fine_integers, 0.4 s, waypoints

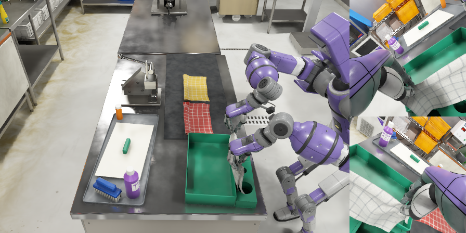R 583 14 161, 3 -1 -100, 95 -32 3, 0, tips 16 34 124, 22 48 125, 4 48 126, -12 47 121. L 638 180 163, 3 -1 -100, -95 31 -3, 0, tips 15 -37 125, 21 -51 125, 4 -49 126, -13 -47 121. Base. Camera 1039 816 958, -20 -75 -63, -97 26 0
58262,1358,16143,25253,18214,214,0,1562,3350,12418,2187,4813,12499,400,4782,12621,-1235,4684,12120,63801,18016,16264,-18274,25319,-361,0,1538,-3692,12468,2085,-5069,12539,381,-4896,12552,-1300,-4729,12136,0,0,0

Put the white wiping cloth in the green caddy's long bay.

67882,-1815,8085,23694,17095,2248,0,1561,4225,12185,2075,4235,12294,412,4439,12387,-1228,4755,12200,73411,14828,8135,-17349,24123,-3108,0,1570,-4653,12131,2001,-4551,12313,436,-4616,12350,-1300,-4724,12136,-8,-25,-1
